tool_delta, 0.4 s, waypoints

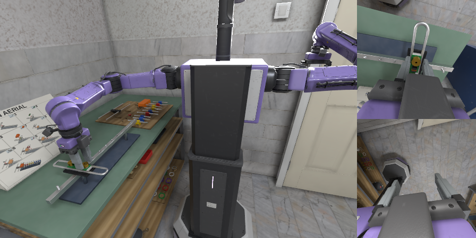R 685 249 896, 0 100 0, 96 0 -28, 94. L -375 411 493, 0 100 0, -27 0 -96, 33. Base. Camera 1315, -2 45 89, 100 5 0

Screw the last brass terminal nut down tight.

R500500500 L500500500500500502467 B500500500
